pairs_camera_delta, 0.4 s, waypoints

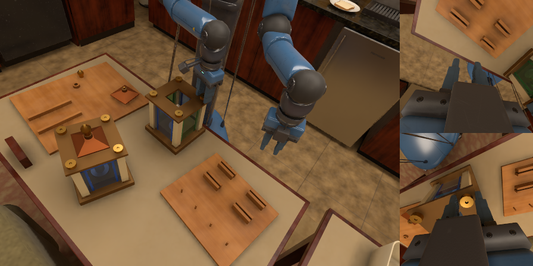R 13 -129 845, -13 62 77, 58 68 -45, 34. L 202 39 710, -13 63 77, -92 -36 14, 28. Base. Camera 765, 13 -62 -77

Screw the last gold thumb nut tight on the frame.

R: position x=+0 y=+0 z=+1 rotation rx=+2.1 ry=-9.9 rz=-13.0 grip=-18 | base forward=+0 left=+0 turn_left=+0.0
